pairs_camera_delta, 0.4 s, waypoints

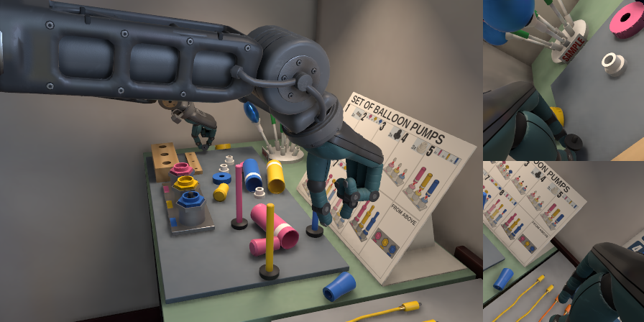R 122 66 541, 1 93 38, 86 -20 47, 8, tips 15 31 124, 15 64 126, 7 43 74, -10 40 66. L -123 -53 1388, -8 77 63, -95 13 -28, 0, tips 15 -36 124, 16 -56 126, 7 -44 65, -10 -41 57. Base. Camera 1285, -1 -92 -38

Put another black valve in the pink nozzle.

R: position x=+0 y=+0 z=+0 grip=+1 thumb thumb_x=+0 thumb_y=-1 thumb_z=+0 index index_x=+0 index_y=+0 index_z=+0 middle middle_x=+0 middle_y=+0 middle_z=+0 ring ring_x=+0 ring_y=+0 ring_z=+0 | L: position x=-39 y=-12 z=-68 rotation rx=+20.8 ry=-1.9 rz=+6.3 thumb thumb_x=+2 thumb_y=-11 thumb_z=-4 index index_x=+2 index_y=+12 index_z=-4 middle middle_x=+0 middle_y=-1 middle_z=-3 ring ring_x=+0 ring_y=-1 ring_z=-2 | base forward=+0 left=+0 turn_left=+0.0
